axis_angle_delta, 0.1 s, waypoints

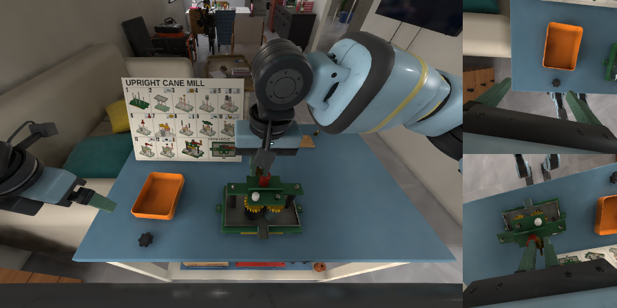R 406 -62 209, -1 0 -100, 0 100 0, 16. L 342 311 185, 16 -2 -99, -18 -98 -1, 110. Base. Head 0 48. Camera 184 0 510, 67 0 -74, 0 -100 0

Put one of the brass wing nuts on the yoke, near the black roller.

right position: 0.0 4.0 -2.0; rotation: 0.44 -0.42 0.80 0.7; gripper: 0.0
left position: 0.0 0.0 0.0
base: 0.0 0.0 0.0
head: 0.0 -0.5
